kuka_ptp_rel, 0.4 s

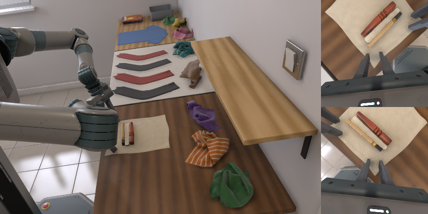R joints 81 11 -119 125 -137 71 93, 428 45 777, 28 20 -94, 57 -82 0, 30. L joints 56 60 -92 137 -140 68 49, 432 222 777, 28 -20 -94, -58 -82 0, 34. Torso joints 709. Base. Camera 643 -810 1528, 2 83 -56, 99 -10 -11

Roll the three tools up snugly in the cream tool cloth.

R: PTP_REL {A1 0.00, A2 -0.36, A3 0.21, A4 -0.63, A5 0.38, A6 -0.14, A7 -0.29}
R: GRIP(24.3)
L: PTP_REL {A1 0.14, A2 -0.42, A3 0.18, A4 -0.14, A5 0.26, A6 0.18, A7 0.05}
L: GRIP(23.9)
